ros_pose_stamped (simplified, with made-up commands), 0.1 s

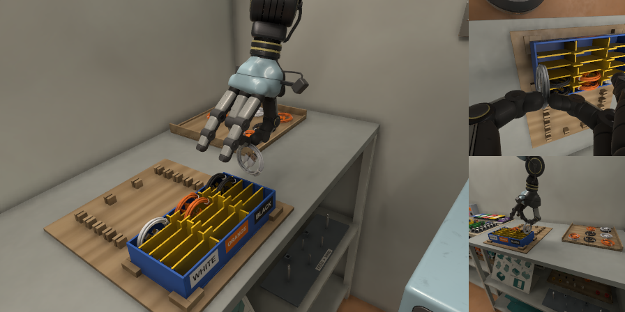R 553 11 1018, 0 30 -95, 1 95 30, 5, tips 0 -16 158, 30 100 174, 0 12 160, -30 103 173. Base. Camera 136 476 1339, 62 -62 -49, -73 -68 -5
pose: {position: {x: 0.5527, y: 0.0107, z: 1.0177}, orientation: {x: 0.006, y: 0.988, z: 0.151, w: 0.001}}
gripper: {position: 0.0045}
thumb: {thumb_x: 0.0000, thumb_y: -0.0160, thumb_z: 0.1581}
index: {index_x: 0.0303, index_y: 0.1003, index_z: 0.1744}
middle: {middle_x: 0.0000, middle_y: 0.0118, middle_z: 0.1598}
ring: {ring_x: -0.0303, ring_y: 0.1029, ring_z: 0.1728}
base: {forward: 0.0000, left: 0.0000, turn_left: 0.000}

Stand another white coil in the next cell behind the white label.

pose: {position: {x: 0.5513, y: 0.0306, z: 1.0326}, orientation: {x: 0.089, y: 0.985, z: 0.147, w: 0.009}}
gripper: {position: 0.0000}
thumb: {thumb_x: 0.0000, thumb_y: -0.0083, thumb_z: 0.1539}
index: {index_x: 0.0303, index_y: 0.0997, index_z: 0.1748}
middle: {middle_x: 0.0000, middle_y: 0.0014, middle_z: 0.1533}
ring: {ring_x: -0.0303, ring_y: 0.0996, ring_z: 0.1744}
